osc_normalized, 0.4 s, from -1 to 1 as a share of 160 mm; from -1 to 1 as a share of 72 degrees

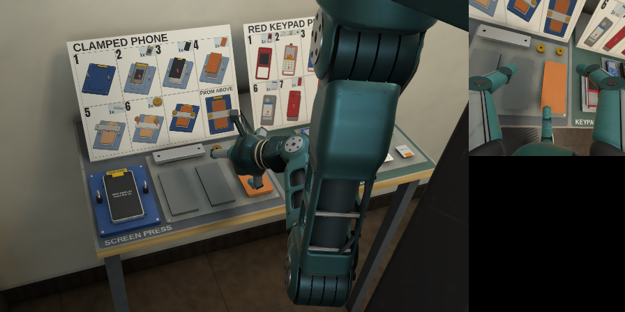R 391 -157 87, 60 -37 -71, -63 -77 -13, 107, tips 0 -62 153, 54 31 153, -53 31 152. Base. Camera -151 439 818, 51 -54 -67, -68 -73 7

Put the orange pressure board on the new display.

[-0.060, -0.099, -0.010, 0.001, -0.007, -0.006, -0.44, 0.000, 0.000, 0.000, 0.000, 0.000, 0.000, 0.000, 0.000, 0.000, 0.000, 0.000, 0.000]
